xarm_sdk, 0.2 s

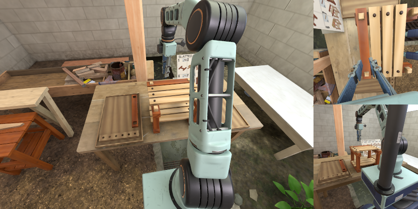R 611 -23 1042, 0 0 -100, -98 -18 0, 26. Base. Camera -3 123 1457, 65 -10 -75, -15 -99 0
arm.set_servo_cartesian([610.8, -23.2, 1042.3, 179.9, -0.1, -79.9])
arm.set_gripper_position(161)
base.move(0.0, 0.0, 0.0)

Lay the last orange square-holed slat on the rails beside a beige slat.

arm.set_servo_cartesian([607.9, 18.7, 1049.3, 179.9, -0.1, -70.9])
arm.set_gripper_position(328)
base.move(0.0, -0.1, 0.0)
